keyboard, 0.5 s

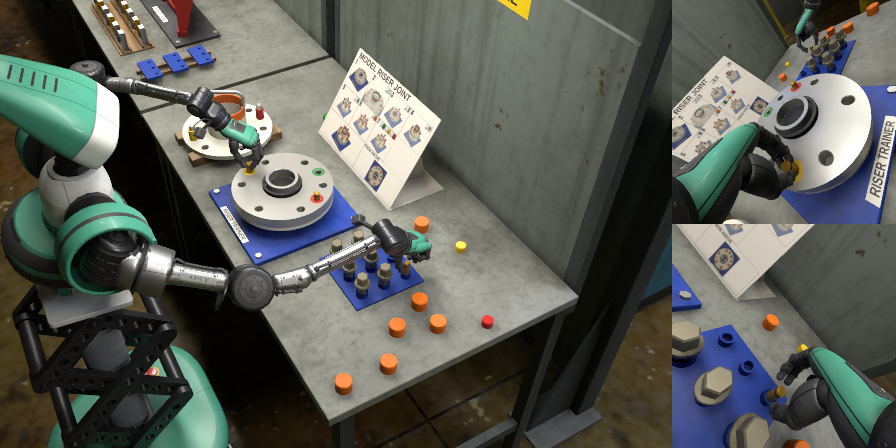R 173 1342 1231, 4 100 2, 65 -4 76, 32, tips 15 23 125, 24 70 125, 6 70 125, -10 40 66, -21 39 60. L -251 1279 1548, 5 100 0, -99 5 11, 7, tips 15 -35 124, 23 -58 125, 6 -57 125, -10 -43 56, -22 -42 51. Base. Camera 2220, 0 70 72, 100 1 0

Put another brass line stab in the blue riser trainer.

R> f1 L> a1 f10 x7
